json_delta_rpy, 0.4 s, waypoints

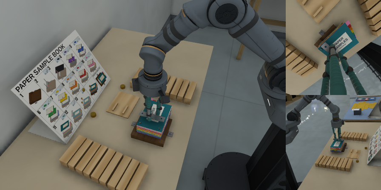R 562 104 109, 0 0 -100, -23 -97 0, 35. Base. Camera 514 709 832, 9 -69 -72, -99 -13 0

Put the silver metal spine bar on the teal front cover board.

{"arm": {"position": {"x": 1.2, "y": 7.7, "z": -2.1}, "rotation": {"roll": 0.1, "pitch": -0.5, "yaw": 0.0}, "grip": 0.00}}
